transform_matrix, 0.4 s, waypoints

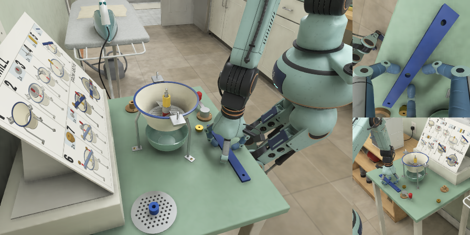R 286 392 739, 0 -1 -100, 92 39 -1, 48, tips 0 -32 132, 28 16 132, -27 16 132. Camera 392 900 1263, 7 -78 -62, -99 -10 2
matrix: -0.385 0.923 -0.005 0.286 0.923 0.385 -0.008 0.392 -0.006 -0.008 -1.000 0.739; gripper: 0.048; thumb: 0.000 -0.032 0.132; index: 0.028 0.016 0.132; middle: -0.027 0.016 0.132

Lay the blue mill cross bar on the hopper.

matrix: -0.385 0.923 -0.006 0.286 0.923 0.385 -0.010 0.392 -0.007 -0.009 -1.000 0.738; gripper: 0.032; thumb: 0.000 -0.023 0.133; index: 0.019 0.011 0.133; middle: -0.019 0.011 0.133
